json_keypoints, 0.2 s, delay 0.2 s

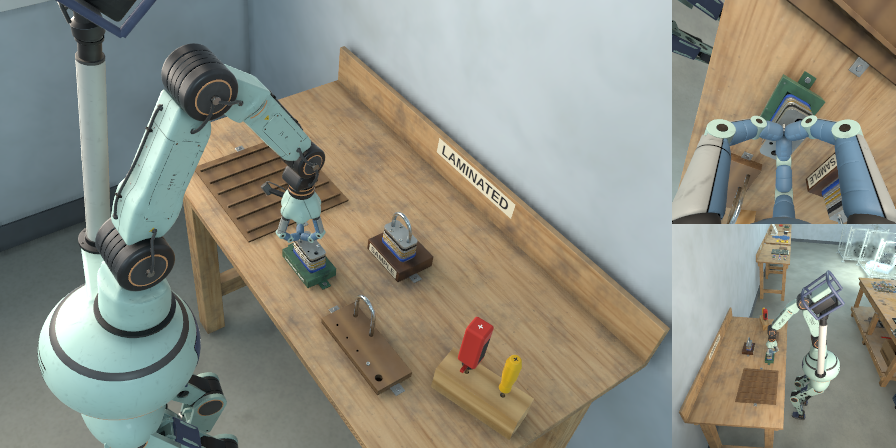R 342 106 85, 0 0 -100, 97 24 0, 3, tips 0 -10 131, 8 5 132, -8 5 132. Base. Camera -16 -995 1317, 26 65 -71, 94 -33 5
{"arm": {"points": [342.0, 105.6, 204.5, 330.4, 102.9, 84.6, 353.1, 108.5, 84.5], "thumb": [0.0, -9.7, 131.5], "index": [8.3, 4.9, 131.5], "middle": [-8.5, 4.8, 131.6]}, "base": [0.0, 0.0, 0.000]}

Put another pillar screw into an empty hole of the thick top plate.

{"arm": {"points": [342.8, 104.9, 201.0, 332.9, 102.6, 81.0, 352.3, 107.4, 81.0], "thumb": [0.0, -7.4, 130.0], "index": [2.4, 1.9, 127.5], "middle": [-2.5, 1.8, 127.5]}}
